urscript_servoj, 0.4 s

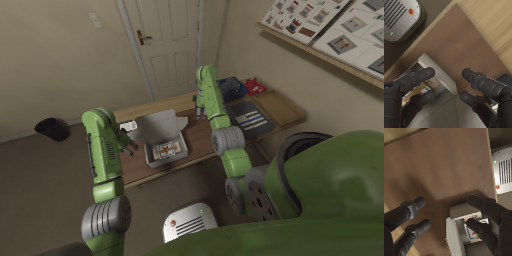R joints 7 11 72 29 126 147 -50, 581 -241 1018, 0 8 -100, -97 26 2, 57, tips 18 -38 147, 18 34 147, -18 34 147, -18 -34 146. L joints -2 -22 87 51 119 149 -12, 492 185 995, 5 0 -100, 68 73 3, 36, tips 18 26 147, 18 -26 146, -18 -26 146, -18 26 146. Torso joints 753. Base. Camera 104 -25 1590, 56 -19 -81, -33 -94 0
servoj([0.1266, 0.1981, 1.2482, 0.5095, 2.1913, 2.5667, -0.8662]) # right
rq_move(141) # right
set_thumb([0.018, -0.038, 0.147]) # right
set_index([0.018, 0.034, 0.147]) # right
set_middle([-0.018, 0.034, 0.147]) # right
set_ring([-0.018, -0.034, 0.146]) # right
servoj([-0.0307, -0.3761, 1.5200, 0.8823, 2.0774, 2.5977, -0.2127]) # left
rq_move(182) # left
set_thumb([0.018, 0.026, 0.147]) # left
set_index([0.018, -0.026, 0.146]) # left
set_middle([-0.018, -0.026, 0.146]) # left
set_ring([-0.018, 0.026, 0.146]) # left
set_torso([0.753])
set_base([0.000, 0.000, 0.0000])

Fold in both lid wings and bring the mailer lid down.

servoj([-0.0023, 0.3189, 1.1739, 0.4618, 2.2646, 2.5449, -0.9665]) # right
rq_move(200) # right
set_thumb([0.018, -0.024, 0.145]) # right
set_index([0.018, 0.014, 0.144]) # right
set_middle([-0.018, 0.015, 0.144]) # right
set_ring([-0.018, -0.014, 0.143]) # right
servoj([0.0393, 0.1619, 1.3542, 0.4588, 2.2872, 2.5048, -0.7922]) # left
rq_move(181) # left
set_thumb([0.018, 0.026, 0.146]) # left
set_index([0.018, -0.026, 0.147]) # left
set_middle([-0.018, -0.026, 0.147]) # left
